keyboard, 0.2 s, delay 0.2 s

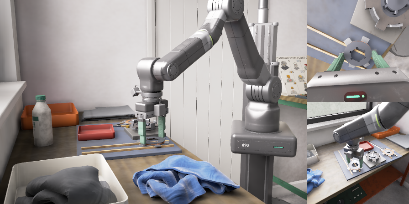R -6 277 975, 0 100 0, 68 0 74, 80. Camera 312, 0 16 99, 100 1 0

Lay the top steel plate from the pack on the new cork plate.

> x10
